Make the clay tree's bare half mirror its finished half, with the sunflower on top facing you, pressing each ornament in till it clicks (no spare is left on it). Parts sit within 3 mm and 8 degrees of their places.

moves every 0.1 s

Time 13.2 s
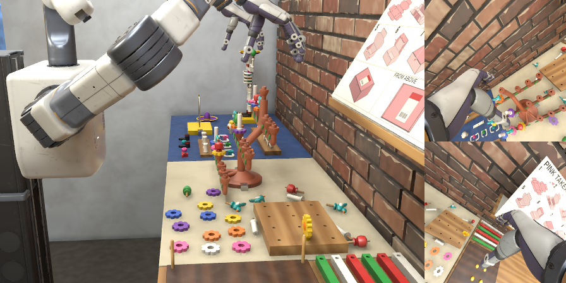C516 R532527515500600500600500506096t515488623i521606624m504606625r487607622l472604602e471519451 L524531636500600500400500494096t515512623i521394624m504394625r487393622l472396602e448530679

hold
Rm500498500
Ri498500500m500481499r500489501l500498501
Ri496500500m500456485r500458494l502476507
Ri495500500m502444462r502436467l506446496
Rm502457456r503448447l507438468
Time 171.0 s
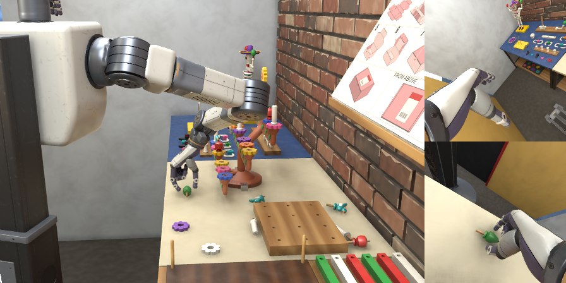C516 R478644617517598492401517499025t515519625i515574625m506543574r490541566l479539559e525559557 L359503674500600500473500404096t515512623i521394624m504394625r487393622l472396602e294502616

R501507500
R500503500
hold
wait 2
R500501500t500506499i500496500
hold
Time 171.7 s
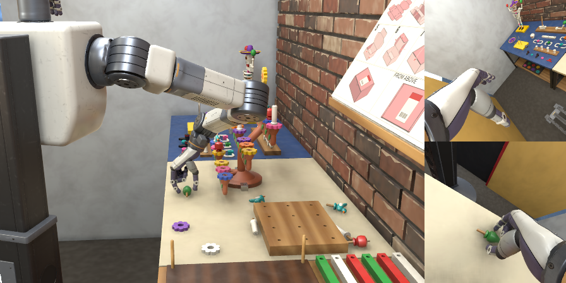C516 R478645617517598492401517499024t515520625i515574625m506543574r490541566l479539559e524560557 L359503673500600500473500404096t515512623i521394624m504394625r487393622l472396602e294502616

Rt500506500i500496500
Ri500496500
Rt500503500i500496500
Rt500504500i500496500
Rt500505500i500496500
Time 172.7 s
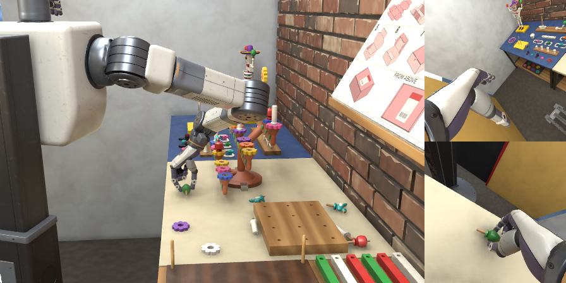C516 R477643617517598493401517499012t515528624i515567625m507543572r490541563l479539557e525560557 L359503674500600500473500404096t515512623i521394624m504394625r487393622l472396602e294502616

R494481502511501509500t501511498m500500497r500500497
R493483502515502514500m500500497l500500498
R495485502519502518500m500500497r500500497l500500498
R498485503522503520500t501511497i502488497m500500497l500500498
R502483503524504519500t501513497i502487497m500500497r500501497l500501498
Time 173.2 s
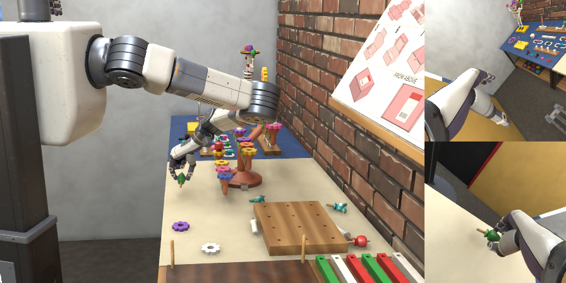C516 R474635619494598519400493504012t515528624i515567625m507543567r490541559l479540553e530559543 L359503674500600500473500404096t515512623i521394624m504394625r487393622l472396602e294502616

R505481503524506517500t502515496i503485496m500500497l500501498
R509478503525509513500t502516495i503483495
R512475502525512510500m500501498r499501498l500501499
R515471501525515506500t501517495
R517470500525516504500i502483495m500501499r499501499l500501499
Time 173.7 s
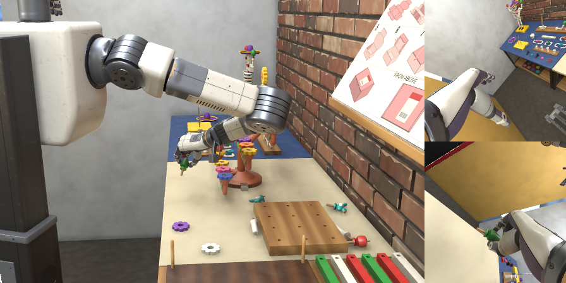C516 R478622622482579559405470512011t516529624i516567625m507544563r490542556l478541551e533559522 L359503674500600500473500404096t515512623i521394624m504394625r487393622l472396602e294502616

R520469498523517500500
R521469497520518498500
R521470497517518495500e497493465
R520473497515517493500e494499467
R521474497513517490500
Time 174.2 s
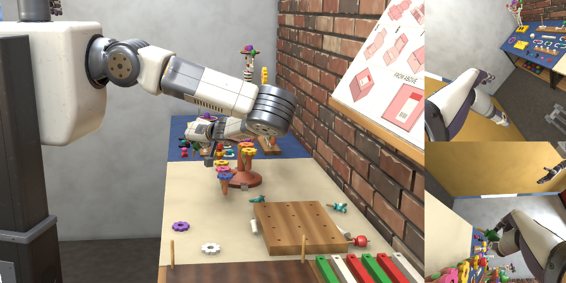C516 R489607621507556583410468529012t515529624i515567625m507545563r490542556l478542551e532556504 L359503673500600500473500404096t515512623i521394624m504394625r487393622l472396602e294502616

R524474495512518489500
R528473493512521486500
R533473492510522483500
R535475492508522481500
R537480493505521480500
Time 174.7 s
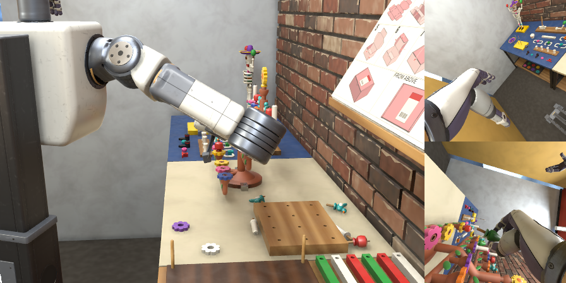C516 R504593618546535582417483553012t515529624i515567625m507545563r490542556l478542551e522566488 L359503673500600500473500404096t515512623i521394624m504394625r487393622l472396602e294502616

R538487493503520481500
R539495494502517484500t501511497i502488497r500501500
R539501495502512488500t501509498i502490498
R531504497501507492500t500508498i501491498
R521505498t500507498i501492498
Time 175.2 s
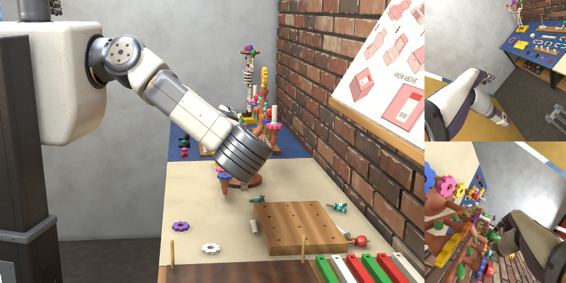C516 R523590615571518568431500572012t516529624i515567625m507545563r490543556l478542551e515573483 L359503673500600500473500404096t515512623i521394624m504394625r487393622l472396602e294502616

R510504500500501499500l500500501
R504502500
hold
R500500500
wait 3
R501500500
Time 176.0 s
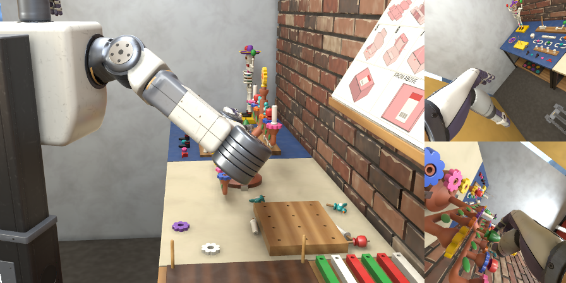C516 R526591614572517568431500573013t515528624i515567625m507545563r490543556l478542551e514574483 L359503674500600500473500404096t515512623i521394624m504394625r487393622l472396602e294502616

R501501500499500502500
R501503500498500503500
R501505500497500504500
R502508500
R501511500498500502500
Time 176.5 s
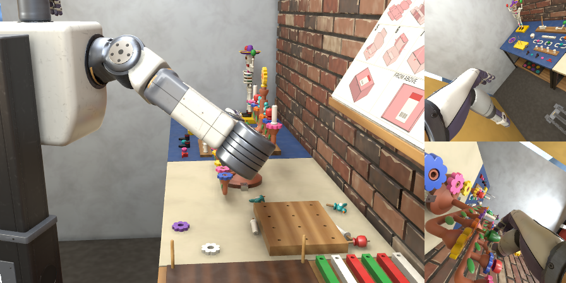C516 R527594614571522567431499573013t515528624i515567625m507545563r490543556l478542551e516571484 L359503674500600500473500404096t515512623i521394624m504394625r487393622l472396602e294502616

R500514500
R500515500500500501500
R500513500
R500509500
R500505500
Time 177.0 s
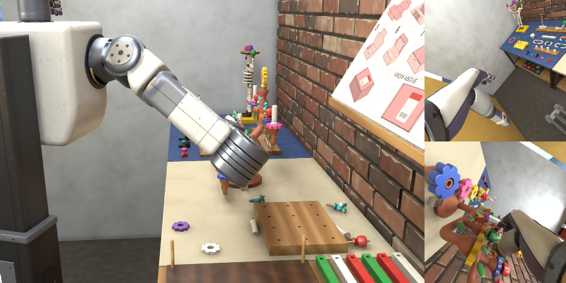C516 R527600614571523567431499573013t515528624i515567625m507545563r490543556l478542551e513576484 L359503674500600500473500404096t515512623i521394624m504394625r487393622l472396602e294502616

hold
hold
R500501500t501510498i502490498m500500501r500500501
R500502500t501516496i502485496
R500505500t502519495i503482495
R500508500t502521494i503480494r500500499
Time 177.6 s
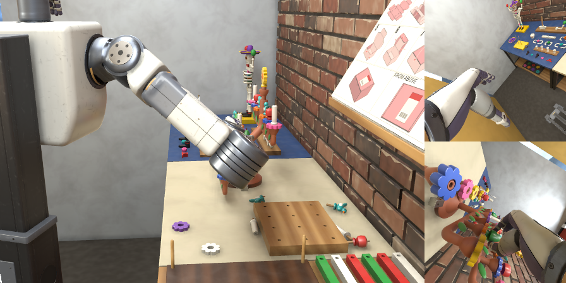C516 R527600614571523567431499573012t514529624i515566625m507545564r490543557l478542552e513576484 L359503673500600500473500404096t515512623i521394624m504394625r487393622l472396602e294502616

R500511500t503524492i504476492m500500499
R501514500t505528490i505472489l501500499
R501516500t507531487i506468486
R501515500t510535485i507465484
Rt510538482i507463481
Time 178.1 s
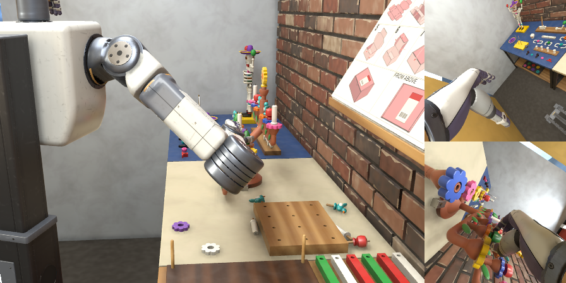C516 R527602614571522567431498573011t509530623i515566625m507545563r490543556l478542551e511579484 L359503673500600500473500404096t515512623i521394624m504394625r487393622l472396602e293502616

hold
R500512501
hold
hold
R500509500
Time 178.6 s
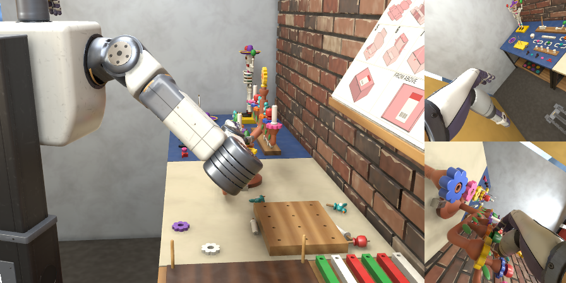C516 R527602614571521567431498573010t507530623i515566625m507545563r490543556l478542551e510580484 L359503673500600500473500404096t515512623i521394624m504394625r487393622l472396602e293502616

R500506500
R500501500
R500496500
R500494500
R500494500
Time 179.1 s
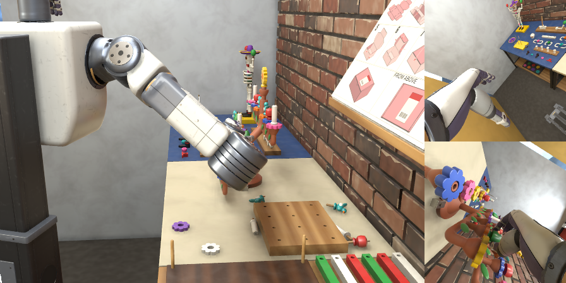C516 R527601614571523567431498573010t510530623i516566625m507545563r490543556l478542551e512577484 L359503674500600500473500404096t515512623i521394624m504394625r487393622l472396602e294502616

R499494500
R499495500t506537483
hold
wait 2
Rt502520493i501480493
R500497500500500500500t499500500i500499500
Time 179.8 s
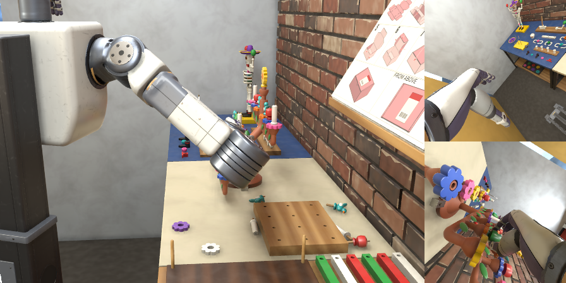C516 R527601614571524567431499573011t512530624i517566625m507545563r490543556l478542551e513576484 L360503674500600500473500404096t515512623i521394624m504394625r487393622l472396602e294502616

Rt500498500i500502500
R499498499t500496500i501504500
R496499495t501488500i500510500m500499503r500499502l500499501
R494493493500501501500t502490500i499509500m500499506r500498504l501497503
R493480493500503503500i498503500r500499503l501498505
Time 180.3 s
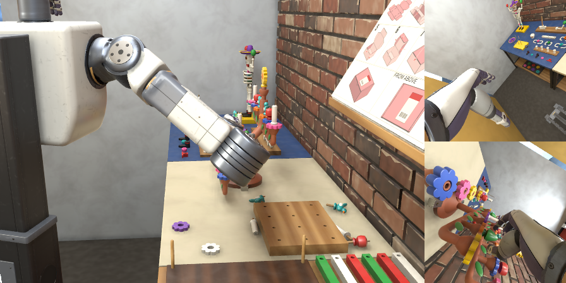C516 R526598613571524567432499573024t513521624i517575625m507544565r490542558l478541552e513575483 L359503674500600500473500404096t515512623i521394624m504394625r487393622l472396602e294502616

R493466494499506506500t502498501m500500506r500499506l500499504
R496454498497510511500t501500501m499500506r500499505l500500502
R501447501496514515500i499500500r500499505l500501503
R506446502496517519500r500500502
R511449501496519521500m500500501r500500502l500500503
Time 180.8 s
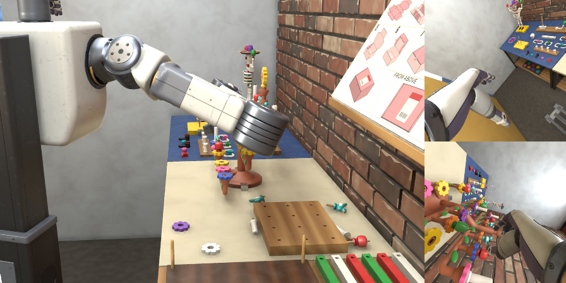C516 R526575612575544550450488586025t515519625i515574625m506543574r490540565l478540558e524561487 L359503674500600500473500404096t515512623i521394624m504394625r487393622l472396602e294502616

R514455497496520522500
R517461494496520521500
R518470491496519522500
R521477489496519523500
R523485487496518523500l501500501
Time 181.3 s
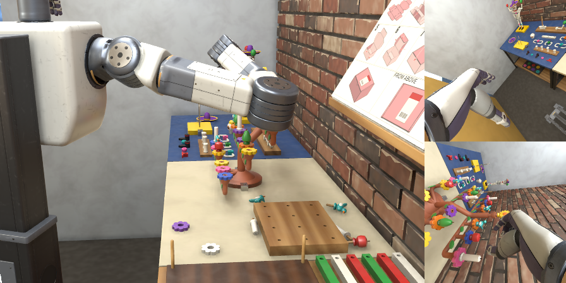C516 R534560607565573523486482597025t515519625i515575625m506543574r490540566l478539559e531550496 L359503674500600500473500404096t515512623i521394624m504394625r487393622l472396602e294502616

R525491485496518523500
R526498484495518523500
R526504484496517523500
R527510484496517523500
R528516484496517523500
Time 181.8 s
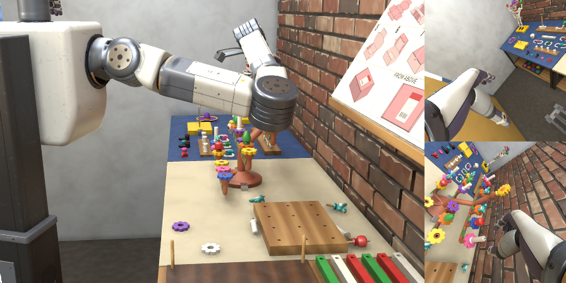C516 R546562598535594503520489597025t515519625i515575625m506543574r490540566l479539560e532550497 L359503674500600500473500404096t515512623i521394624m504394625r487393622l472396602e294502616

R531524483496516522500
R533531482496513519500
R534540481497509514500
R534546481498506509500e489521489
R533551482499504504500
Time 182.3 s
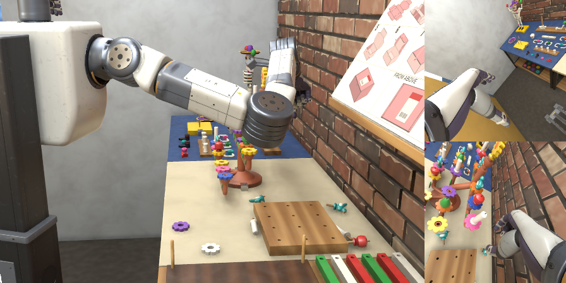C516 R560580589509599494538502592025t515519625i515575625m506543574r490540566l479539560e528558495 L359503674500600500473500404096t515512623i521394624m504394625r487393622l472396602e293502616

R533554483
R532556485
R531557488500500500500
R531558490
R531559492
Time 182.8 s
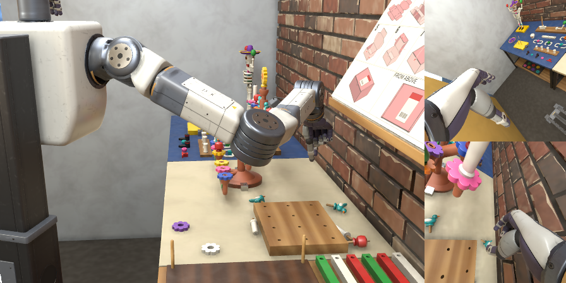C516 R576608582508600494539503592025t515519625i515575625m506543574r490540566l479539560e523567492 L359503673500600500473500404096t515512623i521394624m504394625r487393622l472396602e293502616

R531558495
R531557498
R531552501
R529545504
R522531506
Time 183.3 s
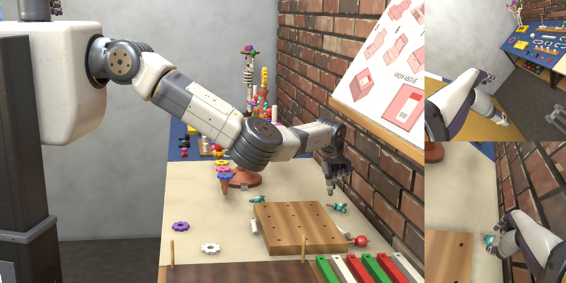C516 R591634582508600494539503592025t515519625i515575625m506543574r490540566l479539560e523574502 L359503673500600500473500404096t515512623i521394624m504394625r487393622l472396602e293502616

R515519505
R508507503
R503503501
hold
hold
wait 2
